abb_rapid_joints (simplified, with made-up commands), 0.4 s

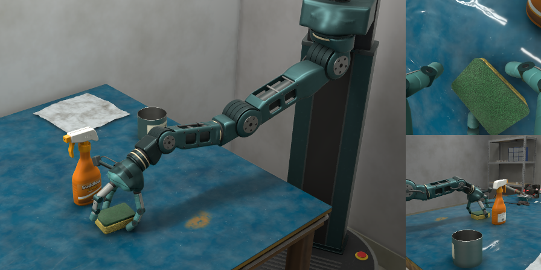R joints 34 65 34 13 -33 161, 717 -408 33, 39 -25 -89, -83 33 -46, 97, tips 0 -56 153, 50 29 152, -50 29 152. Torso joints 428. Camera 1943 306 1056, -82 -31 -48, -37 93 3
MoveAbsJ [33.7,64.8,34.3,13.2,-32.7,160.6], v10, fine, tool0;
g_MoveTo 97.5;
Set_thumb [0.0,-55.6,152.6];
Set_index [50.1,28.9,151.5];
Set_middle [-50.0,28.8,151.7];
Set_torso [427.7];

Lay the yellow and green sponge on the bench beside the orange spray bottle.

MoveAbsJ [33.7,64.2,41.0,11.4,-38.6,162.8], v80, fine, tool0;
g_MoveTo 96.0;
Set_thumb [0.0,-56.0,152.5];
Set_index [49.3,28.6,152.1];
Set_middle [-49.1,28.6,152.3];
